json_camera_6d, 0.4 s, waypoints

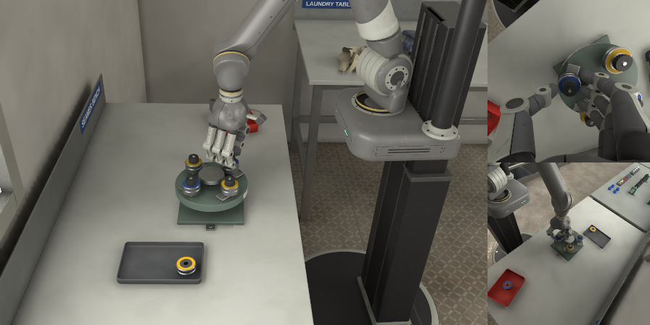R -37 -23 1465, -2 82 57, -54 47 -70, 39, tips 0 -32 176, 30 29 178, 0 30 178, -30 29 178. Camera 949, 2 -82 -57
{"arm": {"position": [-0.037, -0.023, 1.465], "rotation": [0.843, 0.320, -0.432, -0.537, 0.468, -0.702], "gripper": 0.039, "thumb": [0.000, -0.032, 0.176], "index": [0.030, 0.029, 0.178], "middle": [0.000, 0.030, 0.178], "ring": [-0.030, 0.029, 0.178]}}

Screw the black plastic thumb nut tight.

{"arm": {"position": [-0.037, -0.023, 1.465], "rotation": [0.961, -0.140, 0.239, 0.276, 0.549, -0.789], "gripper": 0.038, "thumb": [0.000, -0.032, 0.176], "index": [0.030, 0.030, 0.178], "middle": [0.000, 0.030, 0.178], "ring": [-0.030, 0.029, 0.178]}}
